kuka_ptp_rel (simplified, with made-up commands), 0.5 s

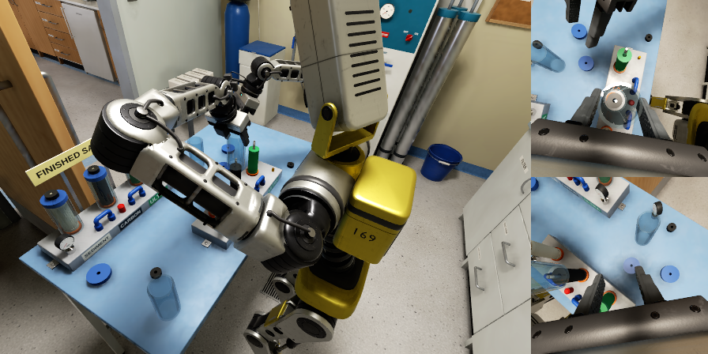R joints 104 66 -92 116 -80 69 0, 446 -204 224, 30 36 -88, 77 -64 0, 48. L joints 123 17 -104 105 -56 51 -9, 355 -89 260, 1 -47 -88, -100 -2 0, 57. Torso joints 440. Base. Camera -17 498 717, 31 -69 -66, -88 -47 8

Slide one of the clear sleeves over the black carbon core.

R: PTP_REL {A1 0.08, A2 -0.03, A3 0.05, A4 -0.03, A5 0.07, A6 0.10, A7 0.02}
L: PTP_REL {A1 -5.24, A2 -2.93, A3 -9.67, A4 3.69, A5 -9.64, A6 -12.11, A7 3.69}
L: GRIP(50.7)
